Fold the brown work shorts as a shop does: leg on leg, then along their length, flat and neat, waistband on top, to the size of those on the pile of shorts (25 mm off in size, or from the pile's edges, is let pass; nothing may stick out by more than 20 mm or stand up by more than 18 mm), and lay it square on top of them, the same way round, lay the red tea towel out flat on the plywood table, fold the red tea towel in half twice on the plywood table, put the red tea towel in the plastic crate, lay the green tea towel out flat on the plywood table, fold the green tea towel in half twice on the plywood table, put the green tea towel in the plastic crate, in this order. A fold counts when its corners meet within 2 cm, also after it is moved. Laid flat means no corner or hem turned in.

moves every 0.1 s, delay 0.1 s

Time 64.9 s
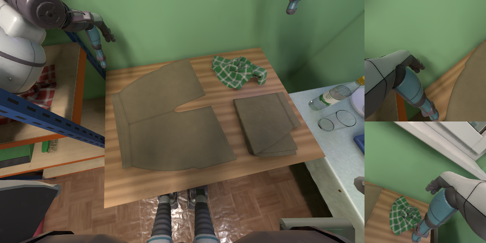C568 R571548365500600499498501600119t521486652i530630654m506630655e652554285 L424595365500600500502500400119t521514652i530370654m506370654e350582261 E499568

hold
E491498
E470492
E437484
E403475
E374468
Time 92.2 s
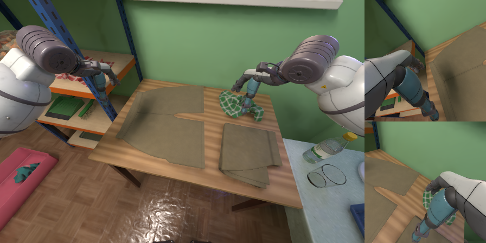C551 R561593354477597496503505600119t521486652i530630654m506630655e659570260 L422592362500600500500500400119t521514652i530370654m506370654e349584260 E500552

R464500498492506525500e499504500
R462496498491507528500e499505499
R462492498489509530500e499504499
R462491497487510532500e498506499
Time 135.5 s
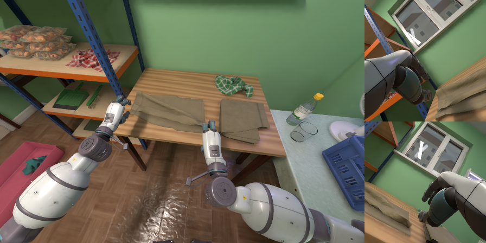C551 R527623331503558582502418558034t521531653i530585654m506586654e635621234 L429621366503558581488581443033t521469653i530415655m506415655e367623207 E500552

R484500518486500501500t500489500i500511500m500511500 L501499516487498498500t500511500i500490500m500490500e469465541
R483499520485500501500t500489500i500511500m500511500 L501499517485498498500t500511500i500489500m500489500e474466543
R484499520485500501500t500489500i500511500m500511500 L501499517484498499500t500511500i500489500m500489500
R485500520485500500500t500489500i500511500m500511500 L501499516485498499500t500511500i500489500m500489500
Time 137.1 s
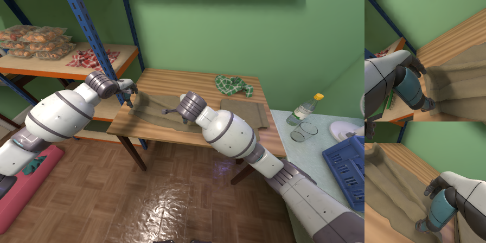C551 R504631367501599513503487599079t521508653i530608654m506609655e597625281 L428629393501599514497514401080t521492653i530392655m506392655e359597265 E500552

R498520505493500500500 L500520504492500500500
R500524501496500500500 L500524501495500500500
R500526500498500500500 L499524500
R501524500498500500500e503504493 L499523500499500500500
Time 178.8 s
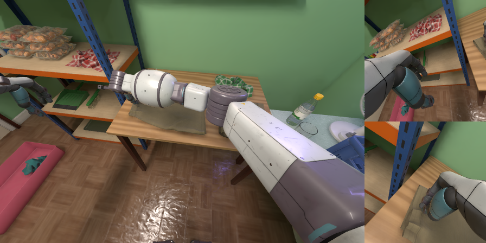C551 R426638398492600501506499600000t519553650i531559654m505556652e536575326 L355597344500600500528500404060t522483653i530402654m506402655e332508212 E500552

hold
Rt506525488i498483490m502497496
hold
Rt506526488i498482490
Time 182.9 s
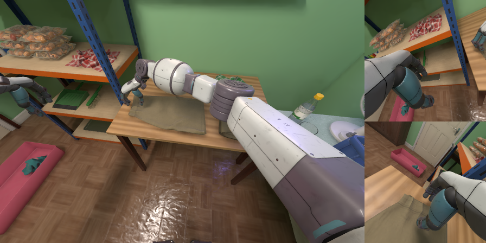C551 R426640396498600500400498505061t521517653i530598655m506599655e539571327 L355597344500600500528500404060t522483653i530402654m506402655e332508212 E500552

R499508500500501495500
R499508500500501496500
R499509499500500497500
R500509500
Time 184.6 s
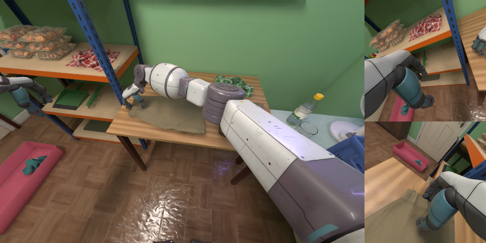C551 R426648396504600500400504506061t521517653i530598655m506598654e533573326 L355597344500600500528500404060t522483653i530402654m506402655e332508212 E500552

hold
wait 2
Rt501504501i500497501m500497501
R503504500t501505501i500495501m500496501
R504505500t500505500
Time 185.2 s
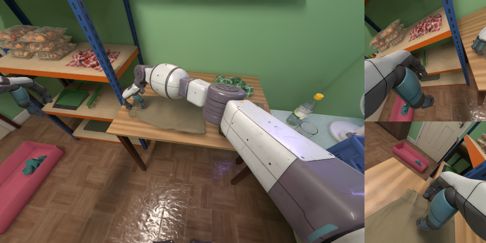C551 R426648396504600500400503505059t521518653i530597654m506598654e533573326 L355597344500600500528500404060t522483653i530402654m506402655e332508212 E500552

R505505501t500505500i500494500m500495500
R505505501t500505500m500495500
R505505500i500493500m500495500
R505505500t500505500i500493500m500495500
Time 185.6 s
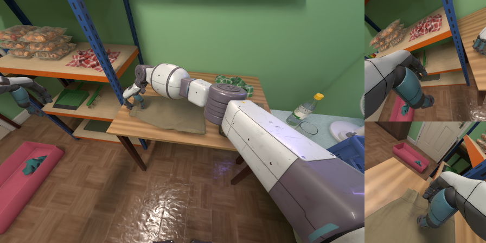C551 R427648396503600500400503505050t521523654i530595655m506592655e535574326 L355597344500600500528500404060t522483653i530402654m506402655e332508212 E500552

R505505500t500505500i500493500m500495500
R506505501t500505500i500492499m500495500
R506505501t500506500i500491499m500494500
R505505501t500506499i500492499m500494499
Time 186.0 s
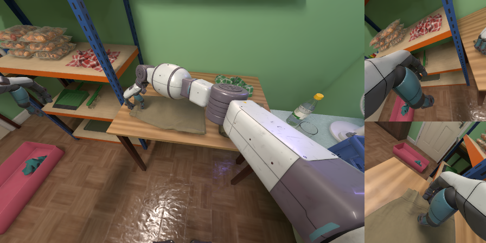C551 R428648396503600500400503506042t521527654i530590655m506587655e536574326 L355597344500600500528500404060t522483653i530402654m506402655e332508212 E500552

R505505500t500506500i500493500m500494500
R505505500t500505500i500494500m500495500
R505505500t500505500i500493500m500495500
R504505500t500506499i500492499m500494499
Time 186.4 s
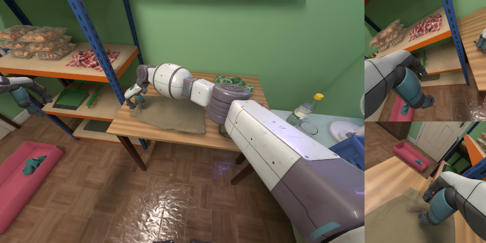C551 R430648396504600500400504506030t521532654i530584655m506581655e538574326 L355597344500600500528500404060t522483653i530402654m506402655e332508212 E500552

R505505501t500506499i500492499m500494500
R505505501t500506500i500492499m500495500
R505505500i500493499m500495500
R505505500t500505500i500493500m500494500
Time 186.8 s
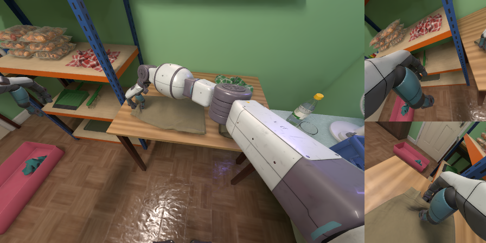C551 R431648396504600500400504506019t521537653i530578655m506575655e539574327 L355597344500600500528500404060t522483653i530402654m506402655e332508212 E500552

R505505501t500506500i500493500m500494500
R504505501t500507499i500492499m500494499
Rt500502499i500489498m500498499
Rt501510497i500490497m501495498
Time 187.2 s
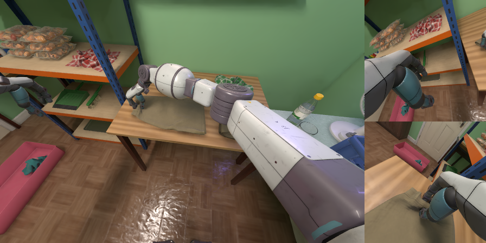C551 R432648396504600500400504505012t521540654i530574656m505571656e540574327 L355597344500600500528500404060t522483653i530402654m506402655e332508212 E500552

R503505501t502524492i499483493m501491496
Rt504536486i498476489m501487494
Rt505538484i498476489m501487494
hold
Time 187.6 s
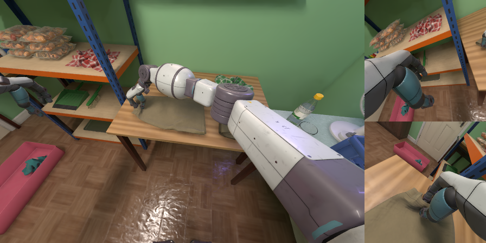C551 R432648396504600500400504506005t521543653i528568654m506569654e540574327 L355597344500600500528500404060t522483653i530402654m506402655e332508212 E500552

hold
Ri491484492
Rt504535485i490486493m500488494
R500504500i493483492
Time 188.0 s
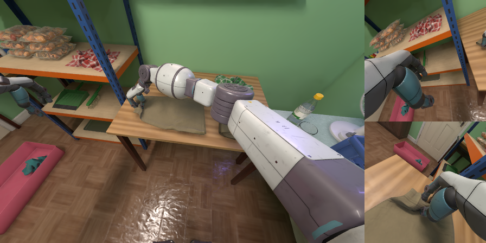C551 R433648396505600500400505506000t521545652i536564653m506568654e540574327 L355596344500600500528500404060t522483653i530402654m506402655e332508212 E500552

R500501500500500501500i499479490
R501499501500500502500t507535485
R502495501499500503500
R502491499499500503500i495480491m502487494
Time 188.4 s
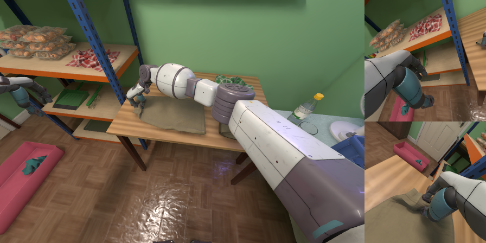C551 R433647396504600500400504506000t520546652i533564653m505568654e541574327 L355597344500600500528500404060t522483653i530402654m506402655e332508212 E500552

R502489499500500503500i494481491
R502489500501500503500t505535485i494482491
R502489500500500503500
R502489500500500503500i497480490
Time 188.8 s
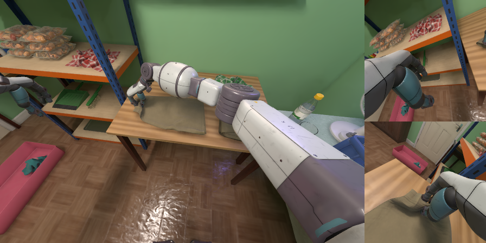C551 R433644396500600500400500506000t519546652i532564654m507567654e545574327 L355596344500600500528500404060t522483653i530402654m506402655e332508212 E500552

R502489500500500503500
R503490500500500503500i501479490
R502491500
R501492500500500502500
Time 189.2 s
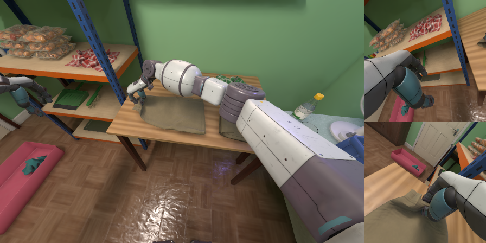C551 R434639396496600500400496506000t519546653i531565654m507568655e549574327 L355597344500600500528500404060t522483653i530402654m506402655e332508212 E500552

R501493500500500502500
R501496500
hold
hold
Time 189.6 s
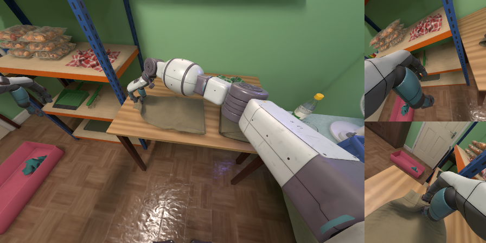C551 R435636396493600500400493506000t520546653i532564654m507568655e551574327 L355597344500600500528500404060t522483653i530402654m506402655e332508212 E500552

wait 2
R502494500500500502500
R505487500500500504500e514498500
R509480499500500506500e522498500
R512476499500500508500e525500499
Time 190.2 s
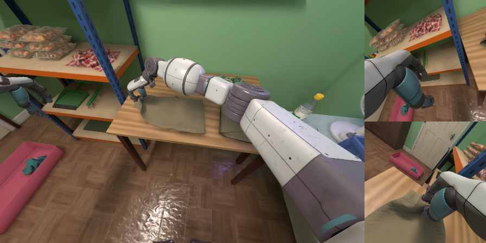C551 R435634396491600500401491506000t520546653i532564654m507568655e553574327 L355597344500600500528500404060t522483653i530402654m506402655e332508212 E500552

R514476499500500509500e527503498
R515476499501500509500
R515479498501500508500
R516478499500500507500
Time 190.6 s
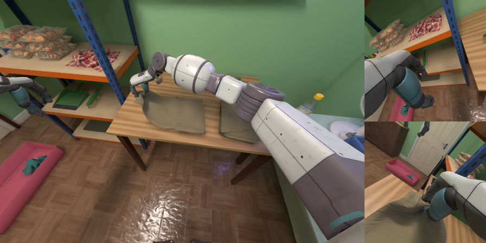C551 R440625395480598501402480506000t520546653i532564654m507568655e564574327 L355597344500600500528500404060t522483653i530402654m506402655e332508212 E500552

R517480499499499506500
R519480499500499506500
R521481499500500505500
R523482499500500505500e525500495
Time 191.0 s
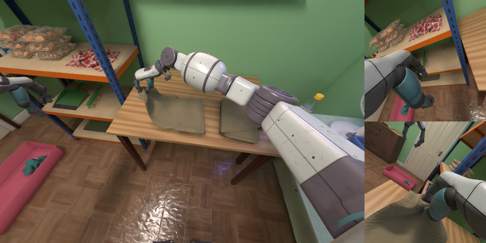C551 R447616395471596501404471505000t520546653i532564654m507568655e574576325 L355597344500600500528500404060t522483653i530402654m506402655e332508212 E500552

R523483498500500505500e525501494
R524485498500500505500e524503493
R524487498500500505500e522505492
R524488499500500505500e521504492
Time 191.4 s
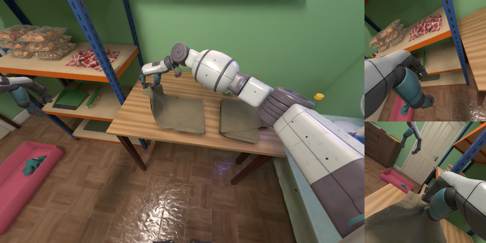C551 R456609394465594502407465505000t520546653i532564654m507568655e584576323 L355597344500600500528500404060t522483653i530402654m506402655e332508212 E500552

R524490498500500505500e521504492
R525490498500500504500
R526490498500499504500
R527490498500499504500
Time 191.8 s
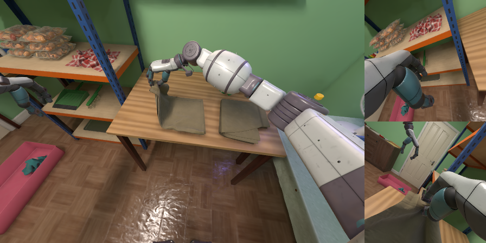C551 R465604393459591503409459505000t520546653i532564654m507568655e593578319 L355597344500600500528500404060t522483653i530402654m506402655e332508212 E500552

R528492498500500504500
R528493499500500504500
R528495499500500504500e520505488
R527496498500500505500e519505488
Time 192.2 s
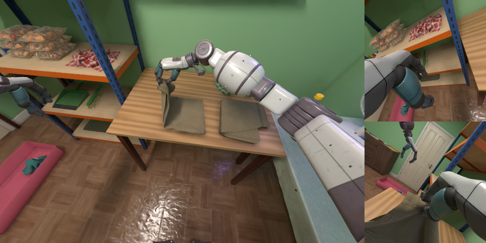C551 R476601393454589503411454505000t520546653i532565654m507568655e601581314 L355597344500600500528500404060t522483653i530402654m506402655e332508212 E500552

R528500498499500504500
R527501498499500504500
R527501498500500503500
R527503498500499503500
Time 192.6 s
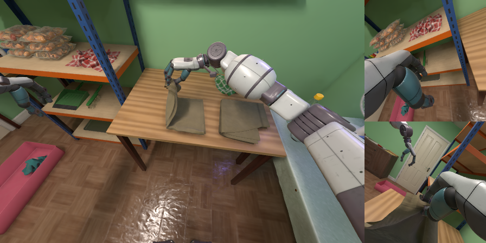C551 R487600392449586503414448505000t520546653i532565654m507568655e609583309 L355597344500600500528500404060t522483653i530402654m506402655e332508212 E500552

R528504498500499503500e516505487
R528506498500500503500
R528505498500500503500
R527506498500500503500
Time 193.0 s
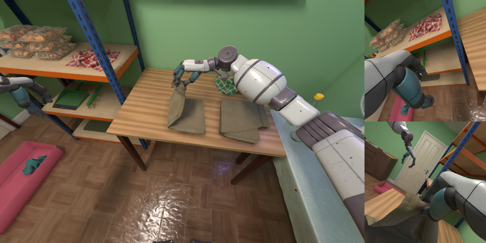C551 R499602391445583503417445505000t520546653i532565654m507568655e616586304 L355597344500600500528500404060t522483653i530402654m506402655e332508212 E500552

R527507499500500503500
R525508499500500503500
R525508498500500503500e511505488
R525511498500500503500e511504488
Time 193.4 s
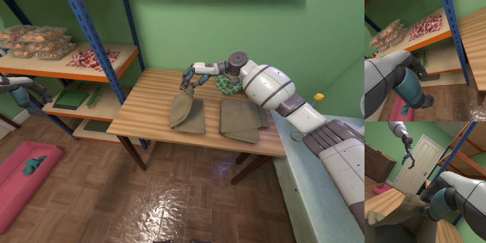C551 R509604391441581503419441505000t520546653i532565654m507568655e620590298 L355597344500600500528500404060t522483653i530402654m506402655e332508212 E500552

R525513498
R524516498500500502500
R523519499500500502500
R521520499500499502500
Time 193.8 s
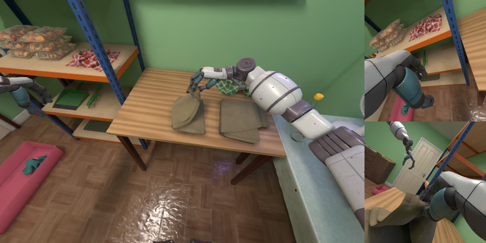C551 R519609390439579503421439505000t520546653i532565654m507568655e624592293 L355597344500600500528500404060t522483653i530402654m506402655e332508212 E500552

R519520499500499502500
R517520499500500502500
R514521499e502507493
R512521499e502505495
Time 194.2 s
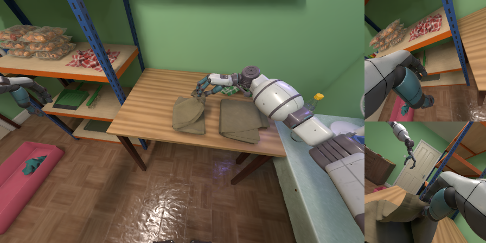C551 R527617390436577503423436504000t520546653i532565654m507568655e625596289 L355597344500600500528500404060t522483653i530402654m506402655e332508212 E500552

R511523499e500505496
R511525499e498507496
R509525500e497508496
R508526499e496508497
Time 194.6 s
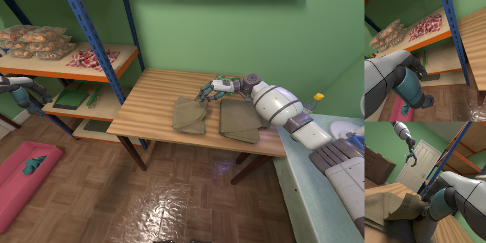C551 R532627389436577503424436504000t520546653i532565654m507568655e625599287 L355597344500600500528500404060t522483653i530402654m506402655e332508212 E500552

R506525499e495508498
R505523500e495507499
R503519500500500500500e495506500
R502514500e497504500
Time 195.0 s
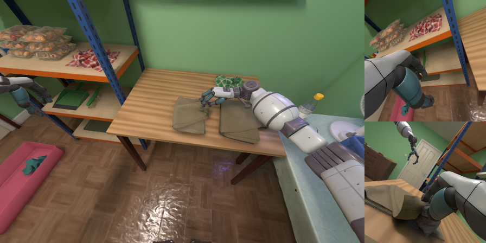C551 R535637389436577503424436504000t520546653i532565654m507568655e623602286 L355597344500600500528500404060t522483653i530402654m506402655e332508212 E500552

R501507500
hold
R500501500
hold
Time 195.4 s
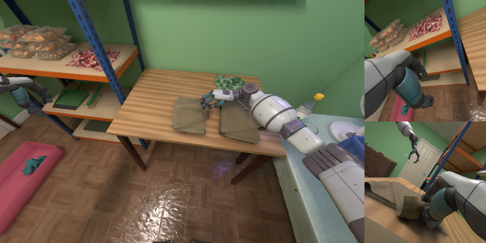C551 R535640389436576503424436504000t520546653i532565654m507568655e622603286 L355597344500600500528500404060t522483653i530402654m506402655e332508212 E500552

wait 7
R496495501
R491489501500500499500
R485482501500500498500
R482478501500500498500
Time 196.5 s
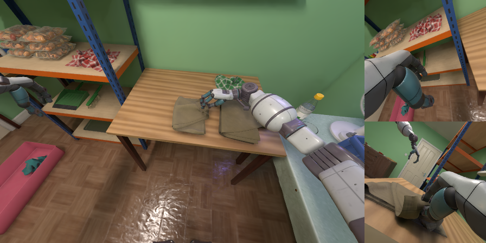C551 R534638389436577503423436504000t520546653i532565654m507568655e622603286 L355597344500600500528500404060t522483653i530402654m506402655e332508212 E500552

R481475502500500498500
R481475502500500498500e501488509
R480476501500500498500
R480476502500500497500
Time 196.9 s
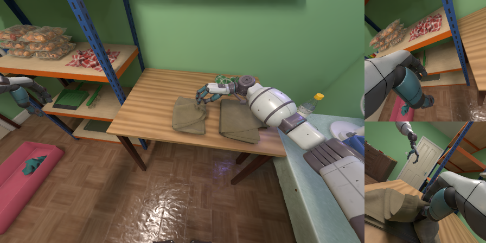C551 R526629390439579503421439504000t520546653i532565654m507568655e623599289 L355597344500600500528500404060t522483653i530402654m506402655e332508212 E500552

R479477501500500497500
R479475502500500496500
R478475501499500495500
R478473502500500494500e498479516
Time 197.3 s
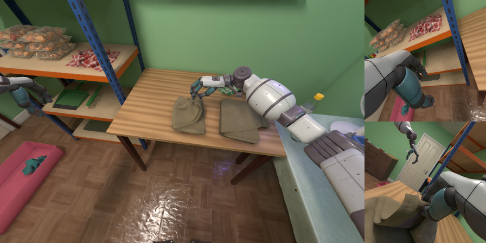C551 R518620390443582503418443504000t520546653i532565654m507568655e622594293 L355597344500600500528500404060t522483653i530402654m506402655e332508212 E500552

R478473502500500494500
R478474502500500494500
R477476501500500494500
R476479501500500494500
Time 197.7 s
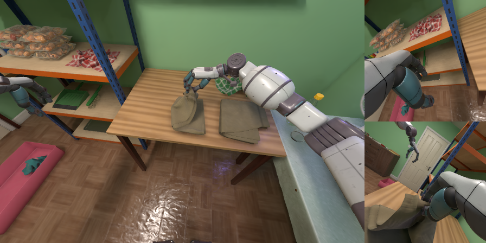C551 R509610391450587502414450505000t520546653i532564654m507568655e620586300 L355597344500600500528500404060t522483653i530402654m506402655e332508212 E500552

R475483502500500494500
R474486502500500494500e487482518
R473492502499500494500e485483518
R473494503500500493500
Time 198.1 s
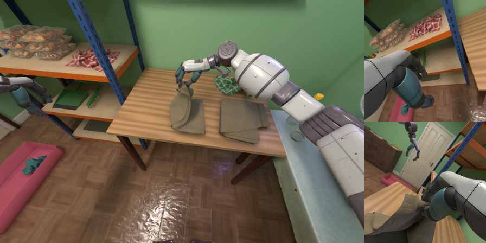C551 R499603392458591502410458505000t520546653i532564654m507568655e615580307 L355597344500600500528500404060t522483653i530402654m506402655e332508212 E500552

R470497503500500492500
R470497503500501492500
R470498502500500493500
R473498502500500493500e479485516
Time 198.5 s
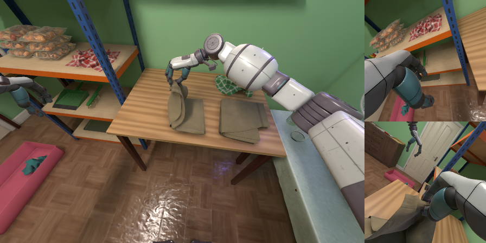C551 R488601393467595501406467505000t520546653i532564654m507568655e607574315 L355597344500600500528500404060t522483653i530402654m506402655e332508212 E500552

R479498501500500495500e483486513
R485499501500500496500
R492500500
R497500500
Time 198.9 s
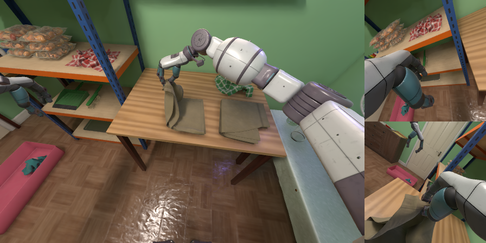C551 R479601393475597501403475505000t520546653i532564654m507567655e599569320 L355597344500600500528500404060t522483653i530402654m506402655e332508212 E500552

hold
hold
hold
hold
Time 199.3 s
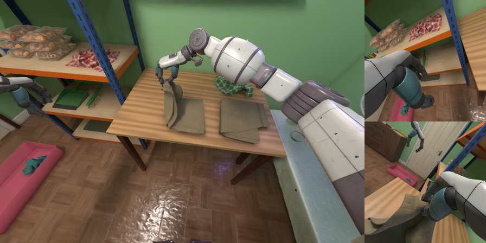C551 R478601394475597501403475505000t520546653i532564654m507567655e598569320 L355597344500600500528500404060t522483653i530402654m506402655e332508212 E500552

R505500500500500501500
R512500500500500502500
R520501499500501504500
R523501499501500505500
